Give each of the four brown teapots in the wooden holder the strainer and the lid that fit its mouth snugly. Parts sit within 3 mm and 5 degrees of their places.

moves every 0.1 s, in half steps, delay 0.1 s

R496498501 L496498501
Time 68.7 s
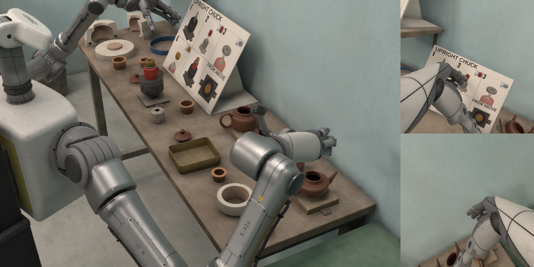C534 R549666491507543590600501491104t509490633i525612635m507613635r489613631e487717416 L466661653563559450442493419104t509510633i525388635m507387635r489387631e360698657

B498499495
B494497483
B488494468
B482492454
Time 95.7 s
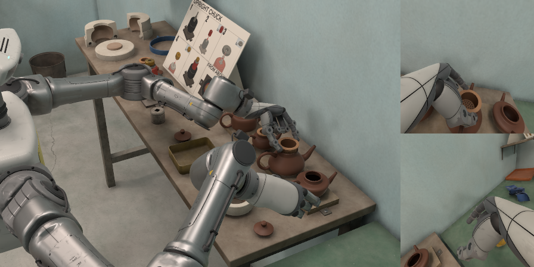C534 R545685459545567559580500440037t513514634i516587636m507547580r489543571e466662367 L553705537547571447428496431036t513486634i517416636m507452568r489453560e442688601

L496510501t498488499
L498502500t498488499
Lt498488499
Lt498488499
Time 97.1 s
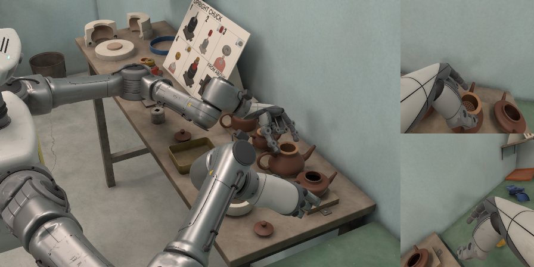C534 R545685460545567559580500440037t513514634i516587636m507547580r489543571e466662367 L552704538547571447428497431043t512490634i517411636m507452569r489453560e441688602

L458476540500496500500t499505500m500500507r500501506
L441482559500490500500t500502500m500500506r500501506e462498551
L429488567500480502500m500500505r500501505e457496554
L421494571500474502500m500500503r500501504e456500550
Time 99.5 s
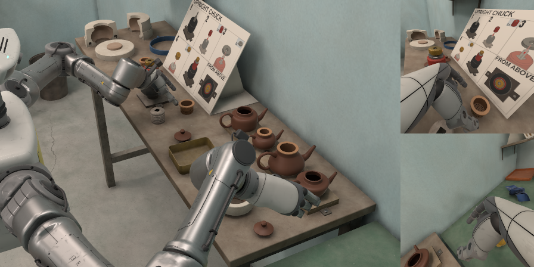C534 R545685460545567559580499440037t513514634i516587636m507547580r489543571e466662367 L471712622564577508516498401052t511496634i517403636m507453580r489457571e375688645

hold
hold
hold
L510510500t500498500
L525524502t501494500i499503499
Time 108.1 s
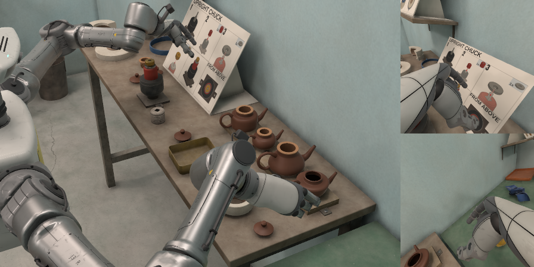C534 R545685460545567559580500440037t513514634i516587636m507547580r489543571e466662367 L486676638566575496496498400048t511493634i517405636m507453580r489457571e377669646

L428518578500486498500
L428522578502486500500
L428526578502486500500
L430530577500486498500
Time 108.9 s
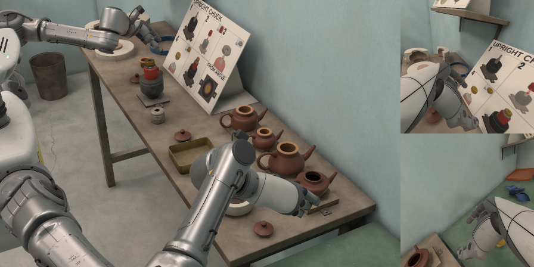C534 R545685460545567559580500440037t513514634i516587636m507547580r489543571e467662367 L456688673568573511518498402048t511493634i517405636m507453580r489457571e339659643

L434542573500486498500
L435544570500486498500
L437546572502486498500
L439550572502486498500
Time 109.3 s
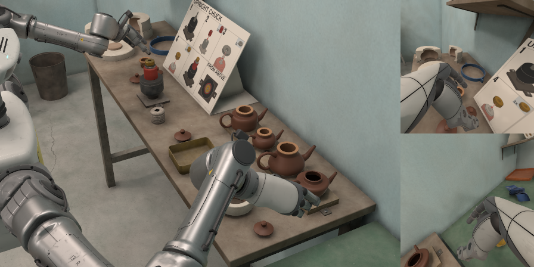C534 R545685460545567559580499440037t513514634i516587636m507547580r489543571e467662367 L443698689567572517528497404048t511493634i517405636m507453580r489457571e330652639

L443552567500486500500
L450550562500486500500
L462542551
L476532535502496500500
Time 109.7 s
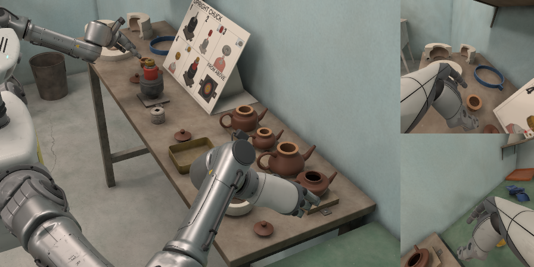C534 R545685460545567559580499440037t513514634i516587636m507547580r489543571e467662367 L431710705565572524537497407048t511493634i517405636m507453580r489457571e327651638

L489516516
hold
L498498498
hold
hold
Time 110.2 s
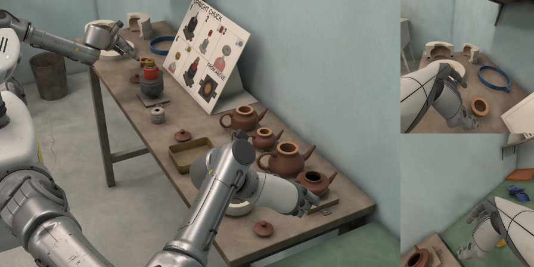C534 R545685460545567559580499440037t513514634i516587636m507547580r489543571e467662367 L429713708565572525537498407048t511493634i517405636m507453580r489457571e327653638

hold
L500496498
L501496496
hold
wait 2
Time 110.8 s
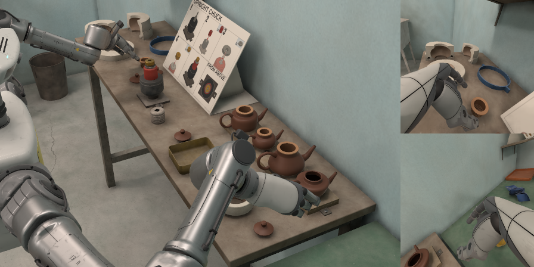C534 R545685460545567559580499440037t513514634i516587636m507547580r489543571e467662367 L430713708565572525538498407048t511493634i517405636m507453580r489457571e327653639

L511510504t500498500i499503500
L524524508t501497500i500504500
L530532511t501497500
L530530511t500497500i500504500
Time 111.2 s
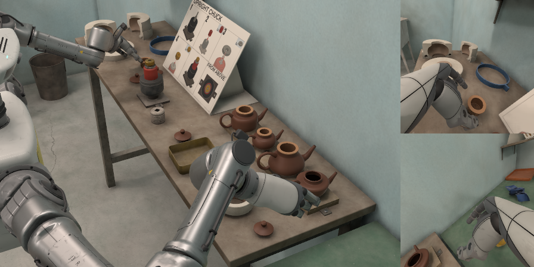C534 R545685460545567559580499440037t513514634i516587636m507547580r489543571e467662367 L432716709565572525537498407046t512492634i516408636m507453580r489457571e329658640

L526524508t501497500i500504500
L517516505i500504500e520526509
L508506501t500497500i500505500
Li500505500
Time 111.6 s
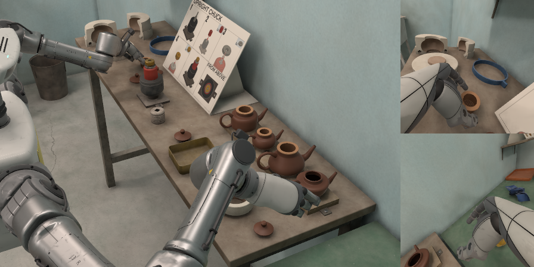C534 R545685460545567559580499440037t513514634i516587636m507547580r489543571e467662367 L438722711565572525538498407039t512488634i516413636m507453580r489457571e334667643

Lt501498500i500505500
L498498498t500498500i500506500
Lt501497500i500506500
Li500506500
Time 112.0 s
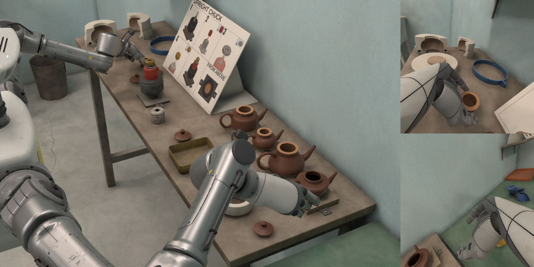C534 R545685460545567559580499440037t513514634i516587636m507547580r489543571e467662367 L439722711565572525538498407034t513486634i516419636m507453580r489457571e334667643

Lt501497500i500506500
Lt500499500i500503499
Lt500495500i500506499m500500499r500500499
Lt500490499i501510498m500500497r500500497
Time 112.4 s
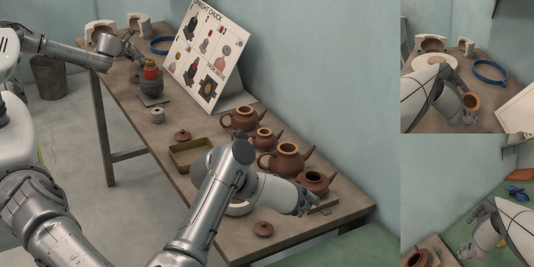C534 R545685460545567559580499440037t513514634i516587636m507547580r489543571e467662367 L439722711565572525538498407031t513485634i516423636m507453580r489457571e334667643

Lt500487499i501511498m500500496
Lt501486498i501512497r500500497
Lt501486498i501512497m500500497r500500497
Lt500488498i501512498m500500497r500500497
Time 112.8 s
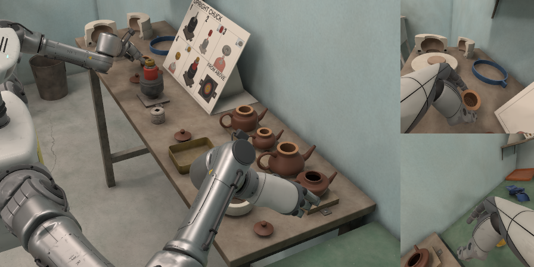C534 R545685460545567559580499440037t513514634i516587636m507547580r489543571e467662367 L439722711565572525538498407026t513481634i516426635m507453576r489457568e334667643

L501494496t500488499m500500497r500500497
L509472482500502500500t500489499m500500497r500499497
L520448464500504500500t500490499i502510498m500500497r500499497
L531432446500508500500t500493499i501506499m500500497r500499497
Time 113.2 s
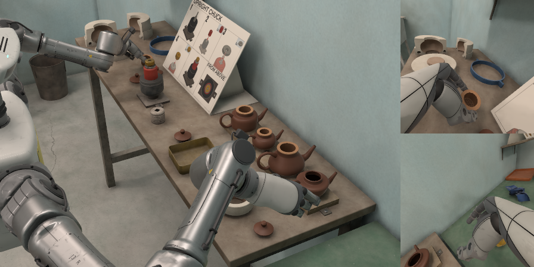C534 R545685460545567559580499440037t513514634i516587636m507547580r489543571e467662367 L440720710565572524537498407026t513482634i516426636m507453572r489456564e334666643

L540424436500512502500t500493499m500499498r500499498
L542426430500514502500t500491499i501508498r500499499
L546430427500516502500t500490499i501509498m500499499r500498499
L549436422500516502500t500489498i501511497m500499499
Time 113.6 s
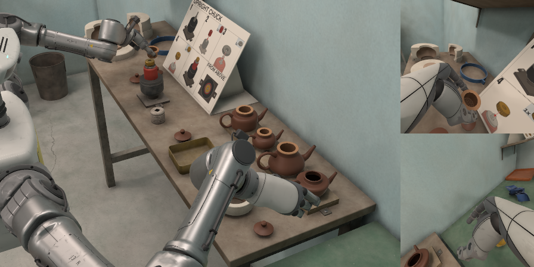C534 R545685460545567559580499440037t513514634i516587636m507547580r489543571e467662367 L449703694567572519528499404027t513482634i516426636m507452569r489455561e335661643

L551440420498516502500t500487498i501511497
L553446418498516502500t500487498e536506510
L552450416500516502500t500488498m500500499r500500499
L554454415500514502500t499490498i501509498
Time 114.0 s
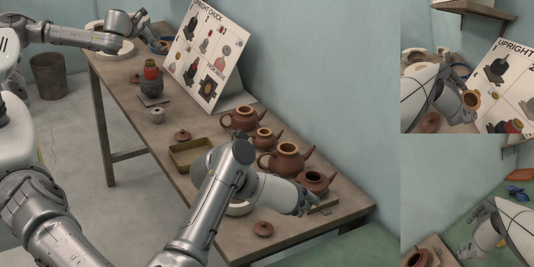C534 R545685460545567559580499440037t513514634i516587636m507547580r489543571e467662367 L460691676567573511517499401026t513482634i516427635m507451568r489453561e341661644

L556458413500514502500t500489498i502510498
L556464413500516502500t499488498i502511497
L555468411500516502500t499492499i501508498e570516508
L557470411500516502500t499492499e578514505
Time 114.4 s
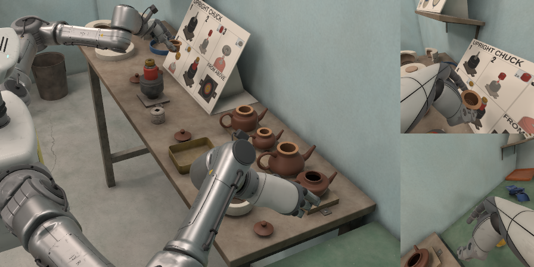C534 R545685460545567559580499440037t513514634i516587636m507547580r489543571e467662367 L473682657567575504506500400023t514479633i517429635m507451568r489453560e353666646

L557472409500516502500t498496500i500502500m500500501r500500501e585512499
L557478409498516502500t498495500i501504500r500501502e586510495
L557480409500516502500t498496500i501503500m500501502
L557484409500516502500t498497499m500501502r500501502
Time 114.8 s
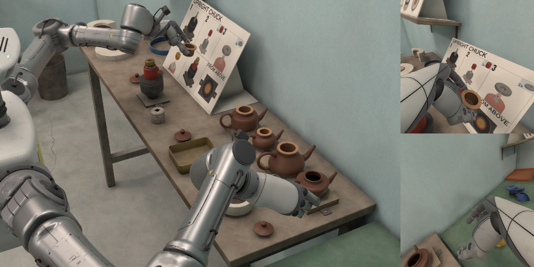C534 R545685460545567559580499440037t513514634i516587636m507547580r489543571e467662367 L486677637565576496494500400024t514479634i517428635m507452568r489454561e371668646

L557486409500516502500t498496499m500501502
L559488410500514502500t498496499m500500502e590504478
L559490408498514500500t498496499r500500501e588496470
L557494407498516500500t498495499i501505498
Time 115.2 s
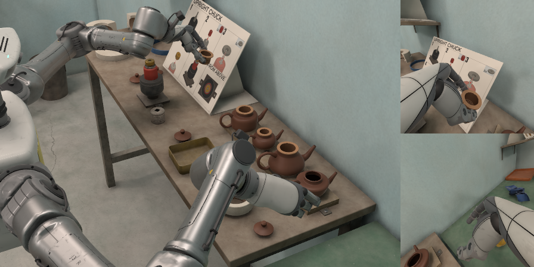C534 R545685460545567559580499440037t513514634i516587636m507547580r489543571e467662367 L499675616563577490483500401023t514480634i517428635m507453571r489455563e391669642

L557498409500516502500t498494499i501506498m500500499r500500499
L557498409500516502500t498493499i501507498m500499498
L557500409500516500500t498494499i500505499r500499498e576498456
L557504409500516500500t498492499i500506499m500499498
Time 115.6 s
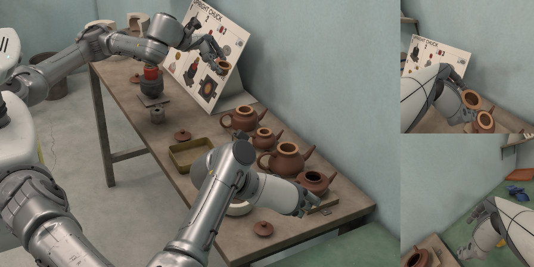C534 R546685460545567559580499440037t513514634i516587636m507547580r489543571e466662367 L512675595560578482471500404023t514479634i517429635m507452570r489455562e410669634

L557506409500514500500t498491499i501507499r500499499
L557508411500514500500t498490499i501509498
L555512411500516502500t498491499m500500499r500500499e562500447
L555514411500516502500t498489498i501512497e559498443
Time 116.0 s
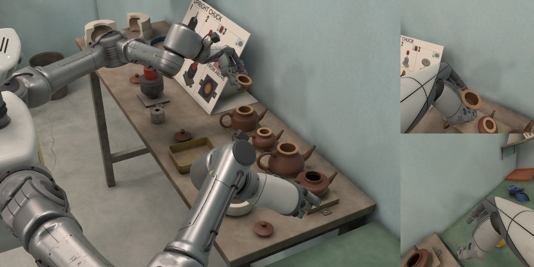C534 R546685459545567559580499440037t513514634i516587636m507547580r489543571e466662367 L525677574556579476461500408023t514479634i517429635m507451568r489453561e426669622

L555516411500516500500t498489498e556504439
L556518413500514500500t498488498e554506438
L556520413500514500500t498488498e551506434
L556524413500516500500t498488498e549510431
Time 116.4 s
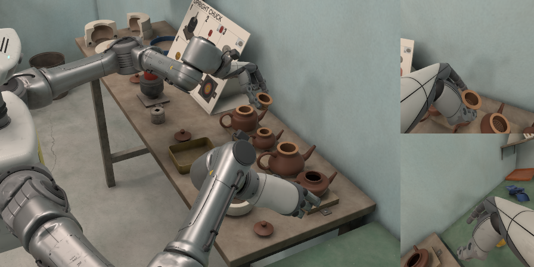C534 R546685459545567559580500440037t513514634i516587636m507547580r489543571e467662367 L537680557552581471452499412023t514479634i517429635m507451568r489454560e438669609

Re505508503 L556528413498516500500t498488498e546512427
L554528415498514500500t498488498e542512426
L554532415500514500500t498488498e539510422
L554532415500514498500t498488498
